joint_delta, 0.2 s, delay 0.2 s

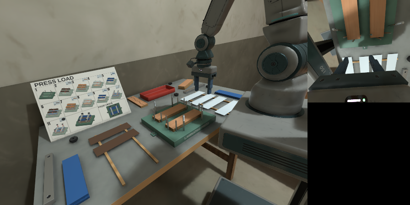R joints 23 11 14 145 -5 25 -82, 340 -46 137, -1 1 -100, 98 -22 -1, 64. Torso joints 586. Base. Camera 61 612 404, 63 -65 -42, -75 -66 -10

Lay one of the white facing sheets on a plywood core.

R641522456461503515313500 B500500500
